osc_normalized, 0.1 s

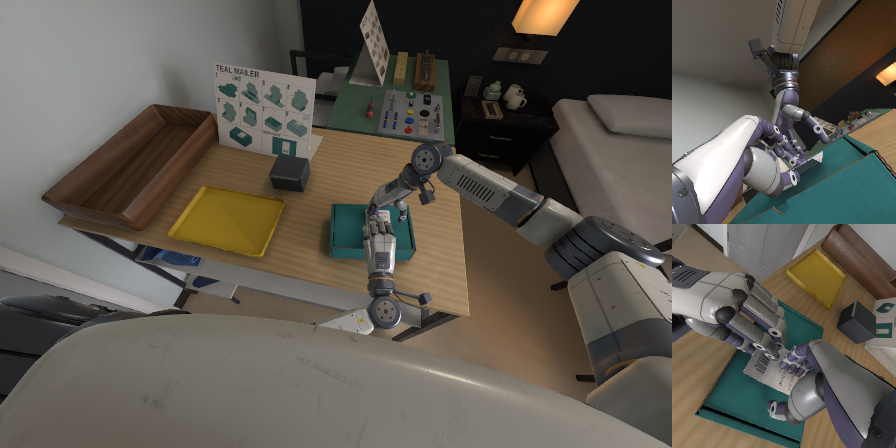R 520 -66 976, -7 -24 -97, -9 97 -23, 50, tips 15 14 124, 21 79 125, 4 79 125, -13 81 122, -27 83 109. L 465 -45 992, 85 15 -50, -49 -9 -87, 30, tips 16 -20 125, 21 -66 126, 4 -64 125, -13 -63 122, -27 -64 110. Base. Head 11 57. Camera 116 14 1543, 53 11 -84, 20 -98 0

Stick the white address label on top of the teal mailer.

[0.000, 0.000, 0.000, 0.000, 0.000, 0.000, -0.25, 0.000, 0.000, 0.000, 0.000, 0.007, -0.001, 0.000, 0.000, 0.000, 0.000, 0.000, 0.000, 0.000, 0.000, 0.000, -0.041, -0.011, 0.008, 0.000, 0.000, 0.000, 0.38, -0.003, -0.006, -0.003, 0.000, 0.000, 0.000, 0.000, 0.000, 0.000, 0.000, 0.000, 0.000, 0.000, 0.000, 0.000, 0.000, 0.000, 0.000, 0.000, 0.000]
